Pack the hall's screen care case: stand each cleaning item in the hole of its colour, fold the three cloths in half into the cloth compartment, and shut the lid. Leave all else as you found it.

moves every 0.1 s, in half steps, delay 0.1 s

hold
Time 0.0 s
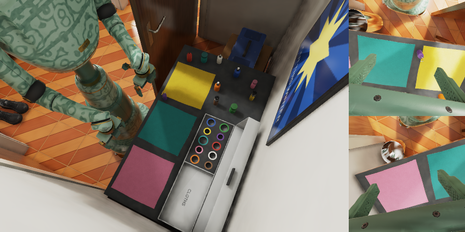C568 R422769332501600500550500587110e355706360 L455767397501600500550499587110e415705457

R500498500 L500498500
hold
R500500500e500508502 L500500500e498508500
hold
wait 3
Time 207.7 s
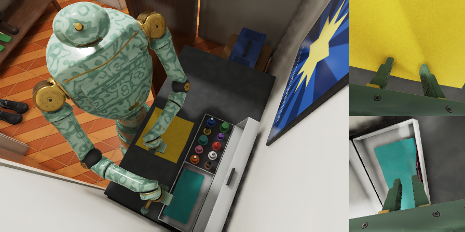C568 R482801264531594486415534539020e400755304 L464824330501600500591499459050e497760393

R486498527502500506500 L498484498
R475498542504500508500 L500472502
R468496558505500510500 L505466512
R462498572505500512500 L514472529
R461502583507500514500 L521480545
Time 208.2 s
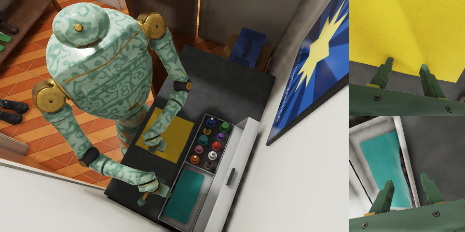C568 R476801275525596488413528540050e396759307 L464818331500600500591500459050e499760394

R469510586509500515500 L523488553
R479516589507500516500 L526492557
R484522593507500514500 L528494558
R488522593507498512500e505524552 L526494559
R488524591507498514500 L526492559
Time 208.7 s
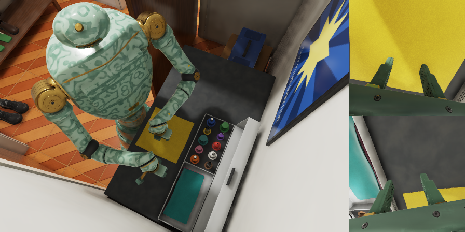C568 R469805299513599494410514541050e393766317 L472815346500600499591500459050e508760407

R488524591507500514500 L526494559
R490524593505500514500 L526498557
R490522591505500512500 L526502557
R495522582504500508500 L525506553
R502522572504498506500 L521508547
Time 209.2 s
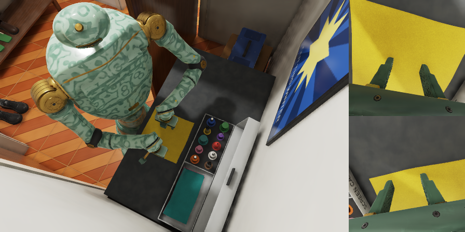C568 R466811324502600499409502541050e395771331 L479814362500600500591500459050e517758422

R510520560 L516508539
R511516549 L514508533
R508512538 L512506525
R506508528 L507504518
R503504514 L504502508
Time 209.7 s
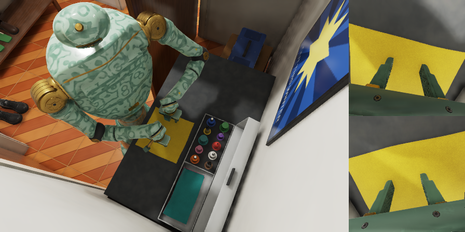C568 R468816338500600500409500541050e397772339 L483816371500600500591500459050e520755433

hold
L500500500
hold
R500500500
R500508500 L500508500
R498516500 L500516500
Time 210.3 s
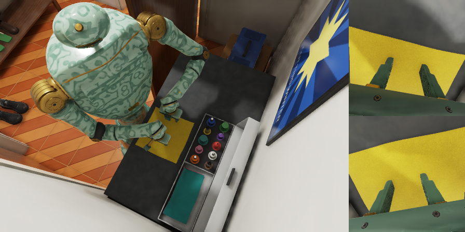C568 R469816339500600501409500541050e397772339 L483816372500600500591500459050e520755434

R498520500 L498520500
R500522500 L498522500
R500522500 L500524500
R498522500 L500522500
R498516500 L498516500
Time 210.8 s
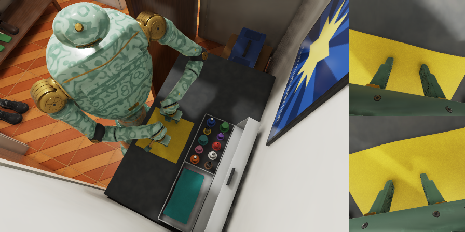C568 R469822339500600501409500541050e396772338 L483822372500600500591500459050e518757434

R498508500 L500508500
L500506500
hold
hold
R500504502500500500497 L500506500500500502497
hold
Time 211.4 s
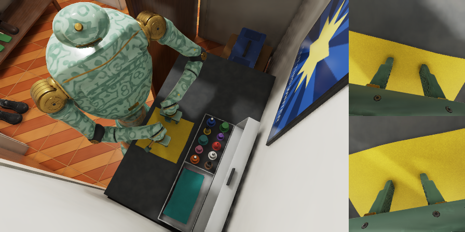C568 R469824339500600500409500541050e396772337 L483824372501600500591499459050e518757434

R498504502500500502497
L498506500500500502497
R498504500500500500497
L498506500500500502497
R498504500502500500497
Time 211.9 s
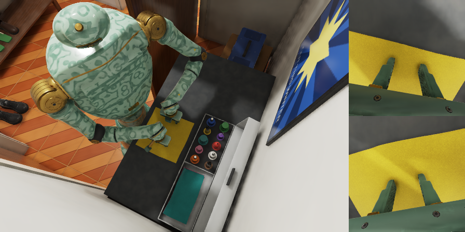C568 R469824339500600500409500541043e396772337 L483824371501600500591499459045e518757434

L498506502502500502497
R500504500500500502497
L496506502500500502497
R498504502500502500497
L496506502500500502497
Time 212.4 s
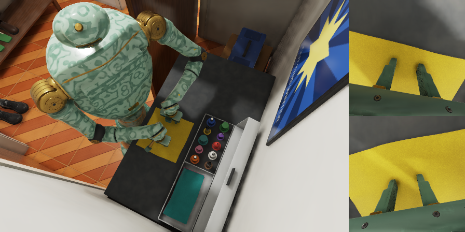C568 R469824339500600500409500541037e396772337 L484824371501600500591499459038e518757434

R496504502500500500497
L496506502502500502497
R498504500500500502497
L498506502500500502497
R498504500500500500497
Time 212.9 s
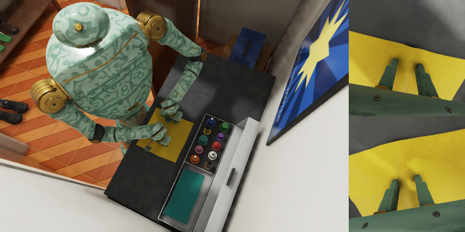C568 R469824339500600500409500541030e396772337 L483824371501600500591499459034e518757434

L496506502500500502497
R498504500500500500497
L496506502502500502497
R498504500500500502497
L498506502500500502497
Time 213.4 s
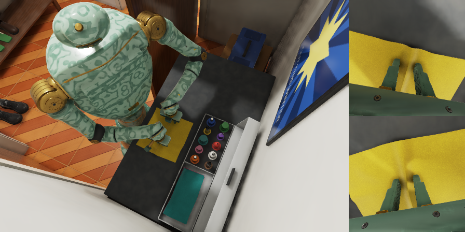C568 R469824339501600500409501541025e396772337 L483824371501600500591499459027e518757434

R500504500500500500497
L496506502500500502497
R498504500500500500497
L498506502502500502497
R498504500500500502497
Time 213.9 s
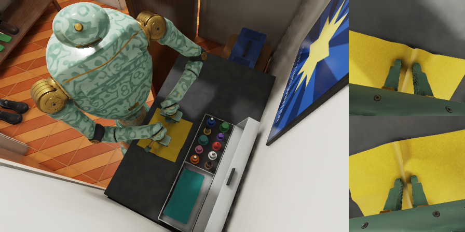C568 R469824339500600500409501541017e396772337 L483824371501600499591499459022e518757434

L496506502500500502497
R498504500500500500497
L496506502500500502497
R498504500500500500497
L496506502502500502497
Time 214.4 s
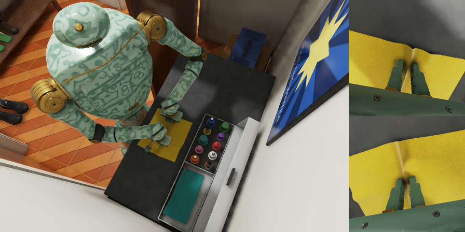C568 R469824339500600500409501541012e396772337 L484824371501600500591499459016e518757434

R498504500500500502497
L496506502500500502497
R498504500500500500497
L496506502500500502497
hold
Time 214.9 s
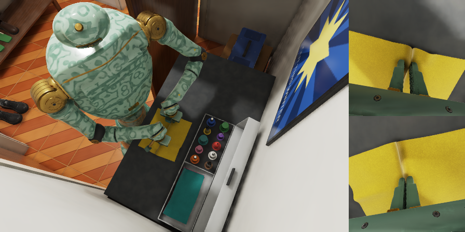C568 R469824339500600500409500541002e396772337 L483824371500600500591499459011e518757434

R498504500500500500507 L498506502500500502497
hold
hold
hold
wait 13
R500496500500500502504 L498496502502500500497
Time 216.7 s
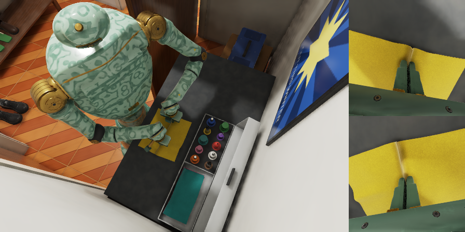C568 R469824339501600500409501541002e396772337 L483824371500600499591500459002e518757434

R500484500 L498484502
R502464498 L502466500
R502448498500502498500 L504450498500500500504
R505434490498502494500 L507434488498502496500
R509426477496500492500 L511426477495502490500
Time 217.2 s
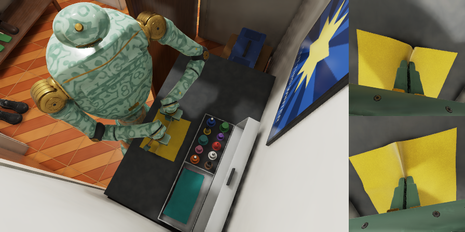C568 R469815338502600500409502542002e397772339 L484815371501600499591499458002e520755433

R510426469493500488500 L512424469495500486500
R512428461493500486500 L512426461495500484500
R507432453493500486500 L507434453495500484500
R503440448493500486500 L501440448495500484500
R496450438493500488500 L494450438495500486500e495486422
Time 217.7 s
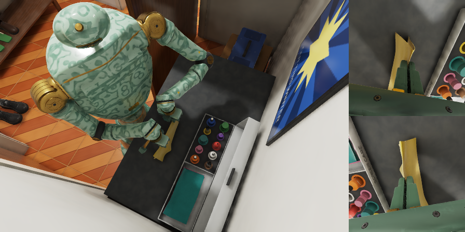C568 R472793327515599494410517541002e399771339 L486793359515599493589483459002e525749417

R490458431495500490500 L490458431495500490500
R485462427496500492500 L487462427496500492500
R485466423496500492500 L485466423496500492500
R485472421496500492500 L483472423496500492500
R483476421496502494500 L483476421496500494500e468486432
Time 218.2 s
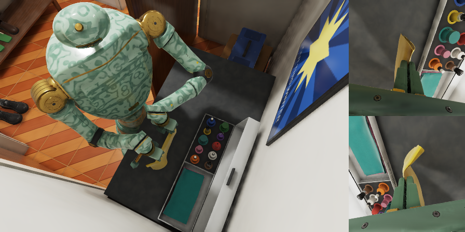C568 R469784308523597490412525540002e398770332 L484784340523597490588475459002e522744399

R483482419498502494500 L483482419496500496500e458494438
R483488419498500496500 L483488419498500496500e454496443
R483490419498500496500 L483490419498502496500e449496445
R485492419498500494500 L485492419496502496500
R495494424498500494500 L495494424494500496500
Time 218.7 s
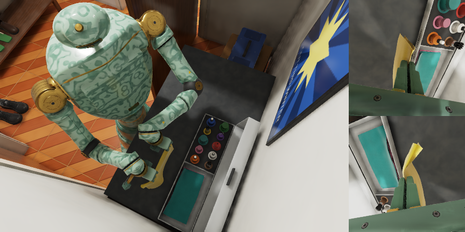C568 R464780285527596488413529540002e394767319 L479780318527596489587471459002e511741381

R510494431496500494500 L510496431494500494500
R533494444494500492500 L535496444493500490500
R553496453493500488500 L555498453493500488500
R568498462493500486500e533482488 L570500460493502488500
R576500465493502484500 L578500463491502487500
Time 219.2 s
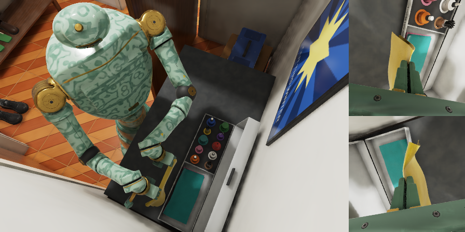C568 R472779268534593485415537539002e396761309 L487779301534593485584463461002e503738372

R578500467491502485500 L580500467491500487500
R578498467491500487500 L580500465491500487500
R578498467493500486500 L582502465493500486500
R578500467493500484500 L580502467493500486500
R574502469493500486500 L576502467493502486500
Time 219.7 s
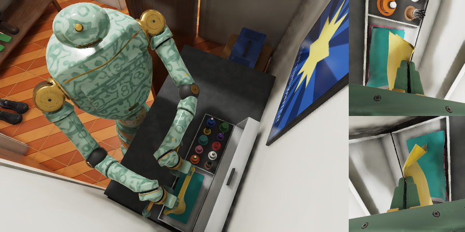C568 R494779259545587480421549537002e407753305 L508779291545587480579451464002e506733371

R566502472493500488500 L570504470493502488500
R557502476494500492500 L561504476494500492500
R549502483496500494500 L549504481496500494500
R537502488498500494500 L539502486498502494500
R526500492498500494500 L527502490498502494500
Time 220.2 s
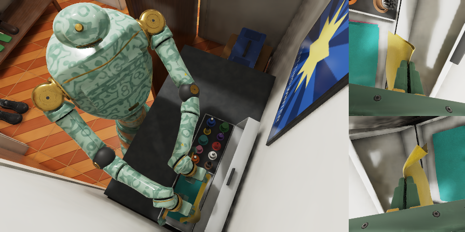C568 R510780251551582476425557534002e419742302 L524780284551583477575444466002e506728368

R512500497 L514502497
L506500500
hold
R500500502
hold
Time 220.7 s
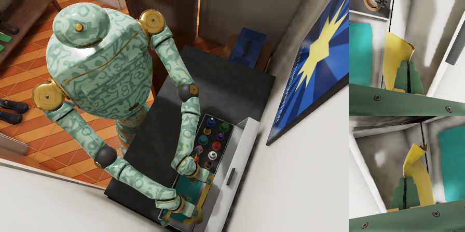C568 R512780250553581476426558534002e421739302 L527780282553581475574442466002e505728368

hold
hold
hold
hold
hold
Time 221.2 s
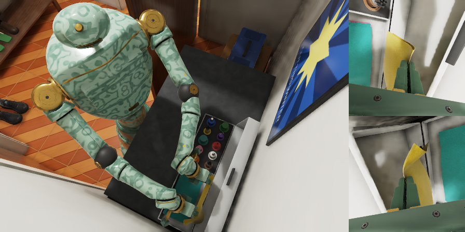C568 R512781250553581476426558534002e422739302 L527781283553581475574442466002e505728368

hold
hold
hold
hold
hold
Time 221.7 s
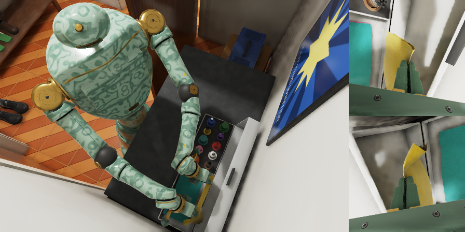C568 R512781250553581476426558534002e422739302 L527781283553581475574442466002e505728368

hold
hold
R500500500 L498500502
R500508500 L498510502
R498520502 L500520502
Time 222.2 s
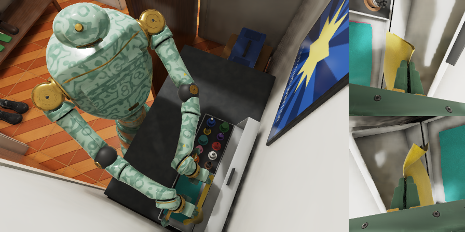C568 R512781250553581476426558534002e422739302 L527781283553581475574442466002e505728368

R498530502 L500530500
R498534500 L498534500
R494532502 L494534504
R488530507 L488530507
R481526509500500502500 L481526509
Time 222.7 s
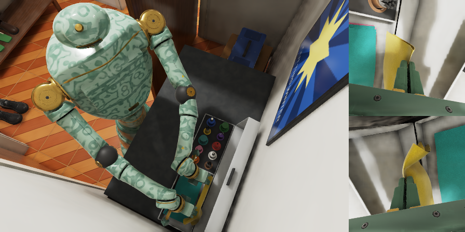C568 R512790251553581476426558534002e422740303 L527790283553581475574442466002e502730367

R475522512 L475522512500500502500
R473520514 L473518514
R473518514 L471518516502498502500e500510506
R471518514502500502500 L471518514e496508506
R471520512 L471518514502500502500e496512506
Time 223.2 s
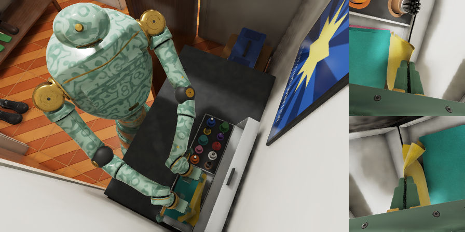C568 R505796254552582476425557534002e415748305 L520796286552582476575443466002e501734369

R471518514502500504500 L471520514502500506500e496512506
R471518516502500508500 L471520516504500508500
R471518514503500510500 L471516514504500508500
R471518514504500508500 L471518514502500508500
R471520514504500508500 L471520514502500508500
